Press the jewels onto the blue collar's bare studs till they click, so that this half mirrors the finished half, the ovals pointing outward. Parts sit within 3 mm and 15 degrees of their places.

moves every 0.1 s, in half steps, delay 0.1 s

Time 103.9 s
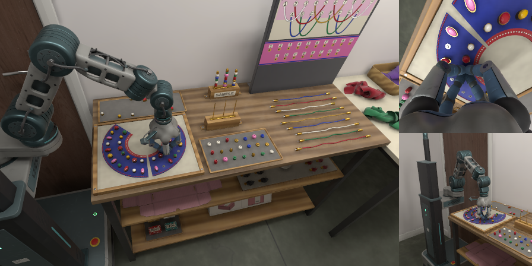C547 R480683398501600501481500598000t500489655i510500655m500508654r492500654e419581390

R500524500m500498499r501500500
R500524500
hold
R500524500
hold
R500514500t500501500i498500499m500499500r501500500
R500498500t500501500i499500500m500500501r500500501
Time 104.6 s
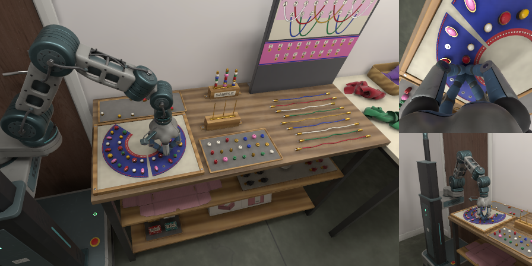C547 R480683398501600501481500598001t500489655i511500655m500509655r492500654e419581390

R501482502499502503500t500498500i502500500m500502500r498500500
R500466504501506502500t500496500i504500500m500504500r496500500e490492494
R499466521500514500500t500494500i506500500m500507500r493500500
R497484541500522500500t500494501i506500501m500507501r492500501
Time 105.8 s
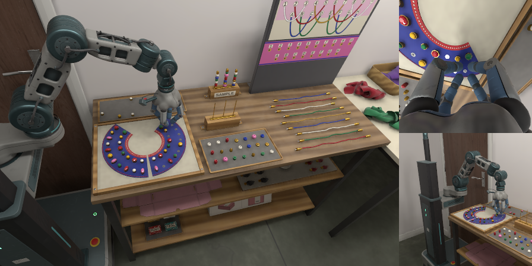C547 R479677435500600500519500598022t500479657i520500657m500521657r479500657e417583410

R496512597502526499500
R495516587500526500500
R499518567500526500500
R500520547502526499500
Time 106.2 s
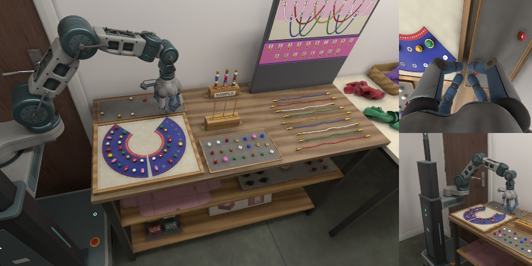C547 R478679455500600500538500592022t500479657i521500657m500521657r479500657e419589423

R500516527502520499500
hold
R501502502500502500500
hold
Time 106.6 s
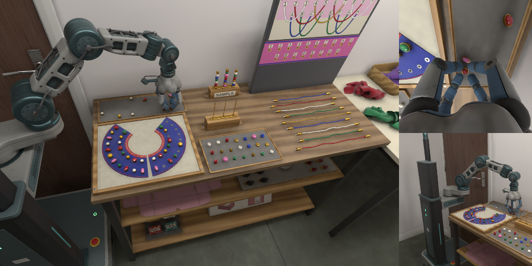C547 R478683462500600500551500586022t500479657i521500657m500521657r479500657e420593428

hold
R508510503
R518520505
R515526504
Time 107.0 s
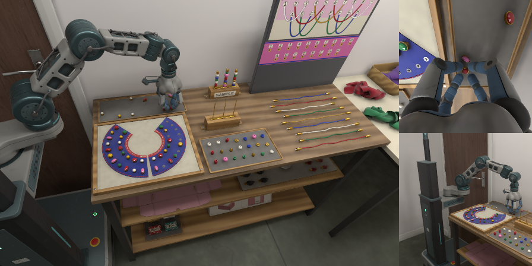C547 R479684463500600500551500586022t500479657i521500657m500521657r479500657e420594428

R505522502
R500512500
hold
hold
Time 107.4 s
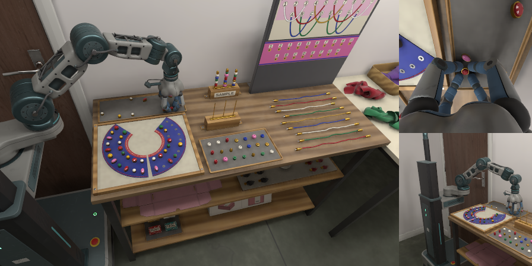C547 R481687463500600500551500586022t500480657i521500657m500521657r480500657e422597429

Rt500504500i496500500m500496500r504500500
hold
Rt500504500i496500500m500496500r505500500
Rt500504500i496500500m500496500r505500500
Rt500504500i496500500m500495500r505500500
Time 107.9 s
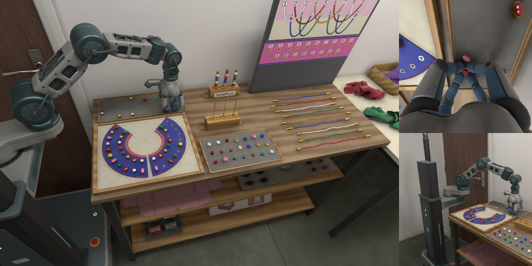C547 R481687463500600500551500586015t500483657i517500657m500517658r483500658e422597429

Rt500501499i498500499m500498499r502500499
R498502501t500500499
R498494501
R498480501
R499462498i499500499
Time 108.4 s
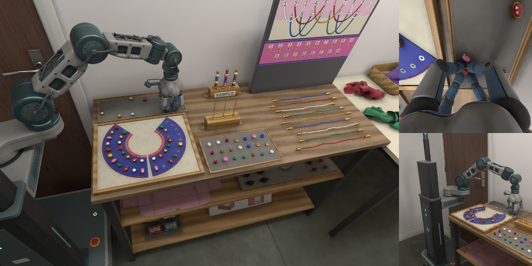C547 R481686463500600500551500586015t500483657i517500657m500517657r483500658e422596429

R498458486500502500500
R497462466
R493472444
R490486427e489464450
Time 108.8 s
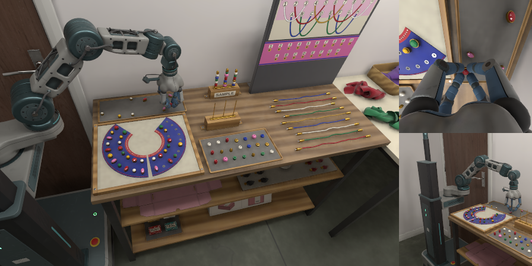C547 R480678458501600500551499586015t500483657i517500657m500517657r483500657e420592426

R490498423
R491504429
R492508446
R495510462
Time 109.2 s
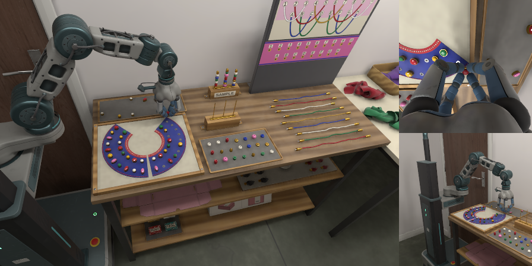C547 R478678443501600501551499586015t500483657i517500657m500517657r483500657e417585416

R498514477
R498520492
R499518498
R500510500
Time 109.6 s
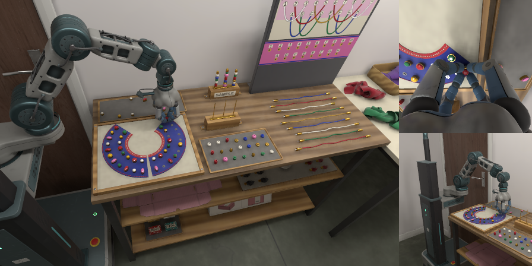C547 R478681439500600500551500586015t500483657i517500657m500517657r483500657e418584414

hold
hold
R499502503t500502499i497500499m500497498r503500498
R501504502t500505498i492500497m500492496r508500496
R501506502t500508496i487500494m500487493r513500493
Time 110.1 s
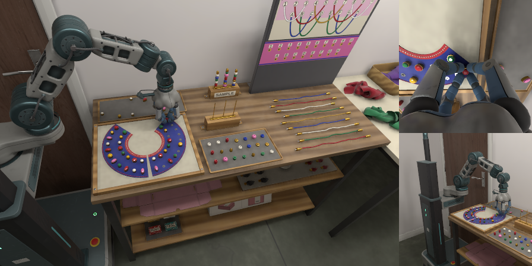C547 R478682439500600500551500586015t500483657i517500657m500517657r484500657e418585414

R500508500t500509496i486500493m500486493r514500493
R498508501
R500510500t500506497i491500495m500491496r510500495
R500516500t500503499i495500498m500495498r506500498
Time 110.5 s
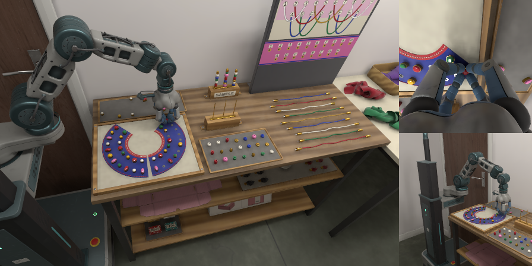C547 R478683439500600500551500586011t500485656i515500657m500515656r485500656e418585414

R500520500
Ri494500497r506500497
Rt500505498i492500496m500492497r508500496
Ri491500496m500491496r509500496
